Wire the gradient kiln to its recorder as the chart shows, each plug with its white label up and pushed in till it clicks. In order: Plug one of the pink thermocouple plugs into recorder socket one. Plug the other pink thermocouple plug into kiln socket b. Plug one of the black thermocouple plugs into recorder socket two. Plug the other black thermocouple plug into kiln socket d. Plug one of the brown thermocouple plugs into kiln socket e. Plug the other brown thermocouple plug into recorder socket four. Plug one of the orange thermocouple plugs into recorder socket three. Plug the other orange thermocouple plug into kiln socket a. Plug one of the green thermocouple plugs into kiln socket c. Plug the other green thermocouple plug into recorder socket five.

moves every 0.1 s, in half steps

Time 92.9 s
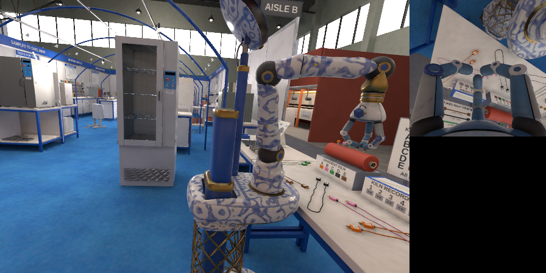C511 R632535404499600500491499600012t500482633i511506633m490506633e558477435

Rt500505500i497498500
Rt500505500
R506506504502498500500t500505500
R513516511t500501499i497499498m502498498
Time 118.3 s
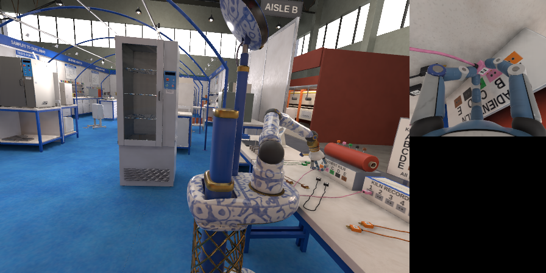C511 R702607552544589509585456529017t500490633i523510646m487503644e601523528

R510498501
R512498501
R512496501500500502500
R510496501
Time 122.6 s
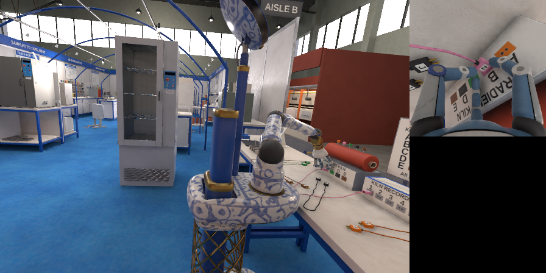C511 R707603553542590507587457526031t500490633i528516646m473510644e604524528

R455462480500480500500m507501502
R457470461500470500500
R468484443500464500500e494422451
R479494432502462500500e513428441
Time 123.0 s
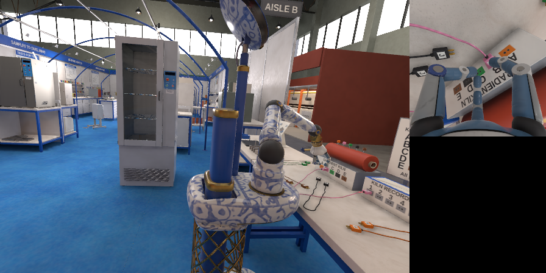C511 R698597546541590516579456542028t500490633i528516646m479511646e599509521

R488500425502462500500
R492504423500462500500
R492506423500462500500
R488508425500462500500
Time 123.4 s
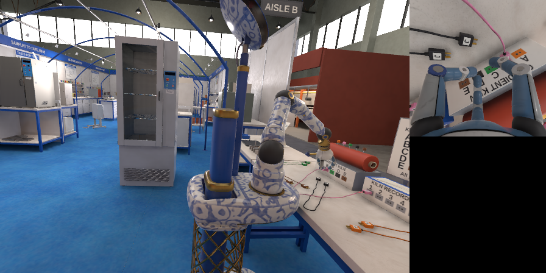C511 R695598530535589528565455562028t500490633i528516646m480511646e607496505

R486512427502462500500e537474441
R483516430502462500500
R483518440500466500500
R484518451500472502500
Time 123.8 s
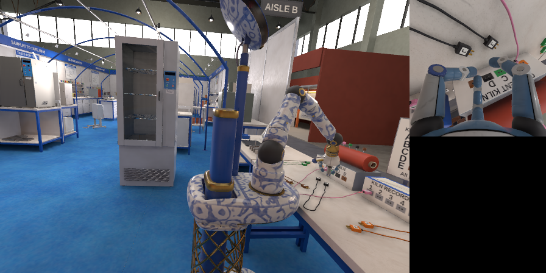C511 R691601516527589537546454576028t500490632i528516646m480511646e614491494

R487516465500478502500
R492512477500486500500
R495504490500492500500
hold
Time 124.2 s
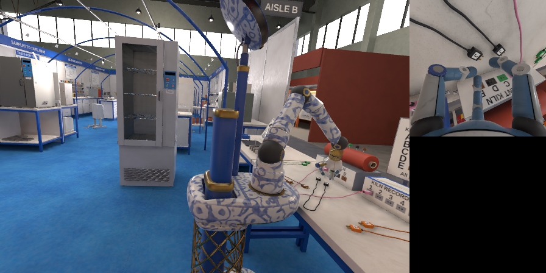C511 R689604511522589540537454581028t500490632i528516646m480511646e617491491

R500500500
hold
hold
R500504500
R500508500500502500500
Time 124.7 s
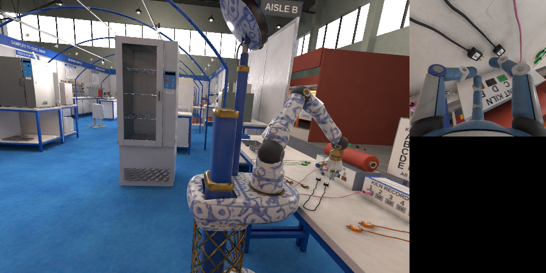C511 R689604511522589540537454581028t500490632i528516646m480511646e617492491

R500516500
R502524500500502500500
R502534500500502500500
R502540500500504500500
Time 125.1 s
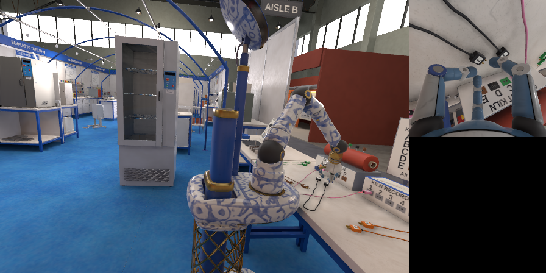C511 R689609511522589540538454580028t500490632i528516646m480511646e620494492

R502540500
R500534500e517520513
R500524500
R500514500
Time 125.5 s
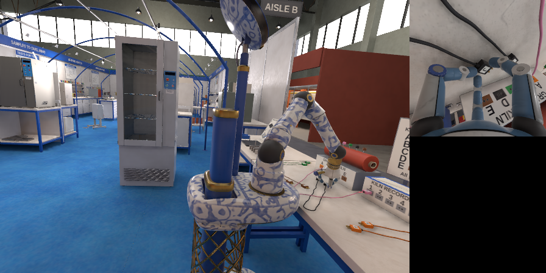C511 R690616511522589540539455580028t500490632i528516646m480511646e624498494

R500506500
R500502500
hold
hold
Ri495497500m505497500
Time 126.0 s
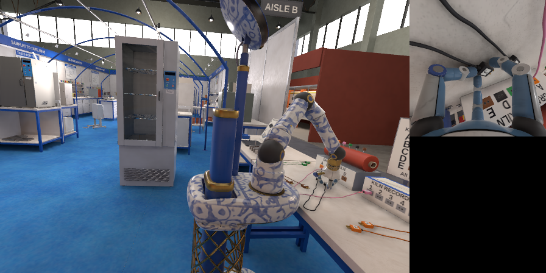C511 R690617511523589540539454580027t500490632i528516646m480511646e624499494

Ri492496502m513493495
Ri483491493m516491491
Ri483491492m506497498
Ri483491493m514494494
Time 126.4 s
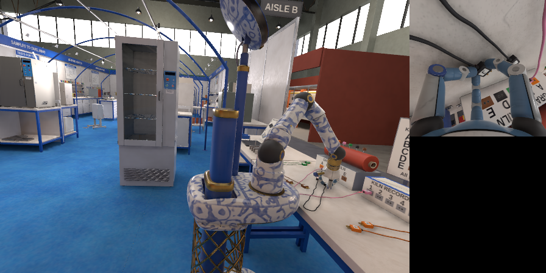C511 R690617511523589540539454580017t500490633i522510645m485504644e624499494

Ri486495496m516496493
Ri487497496m517496491
hold
Rm516497492
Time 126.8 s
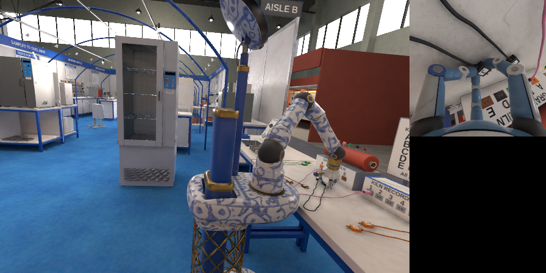C511 R690617511523589540539454580016t500490633i522510646m486503644e624499494

hold
Ri486498495
hold
R500500498
R500490496
R500478494500502500500
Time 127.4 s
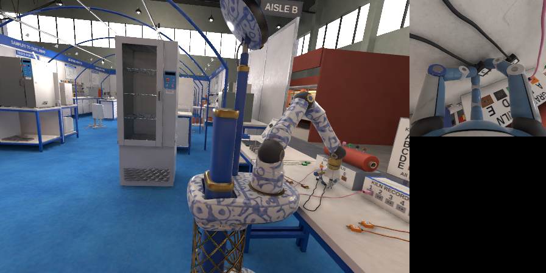C511 R690616511523589540539454580016t500490633i522510646m486503644e624498494

R501460488500508500500
R500446478500514500500
R501442456500522500500
R505450434500530500500
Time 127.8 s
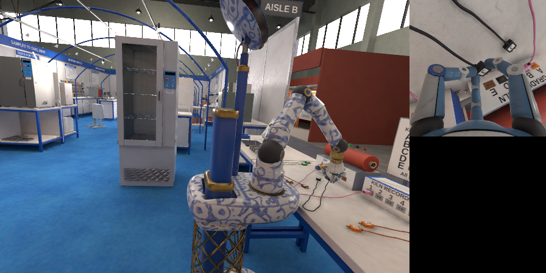C511 R690605504528589537549454574016t500490633i522510646m486502644e618491490

R509466416498536500500e476476476
R509478408498538500500e485484481
R507488406498538500500e496488480
R509494404498538500500e502492480
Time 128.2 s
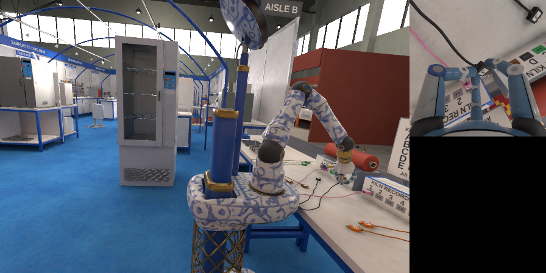C511 R692601484537589527567454558016t500490633i522510646m486502644e615487484

R513502405498536500500e509500485
R519506407498536500500e517506489
R529512414498538500500e528516496
R538516425498534500500e538524505
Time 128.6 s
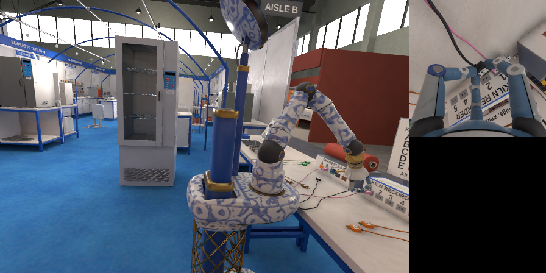C511 R697603465543589515580455539017t500490633i522510646m486502644e619488482

R550522452500526500500
R554526478500518500500
R542522495
R528514502
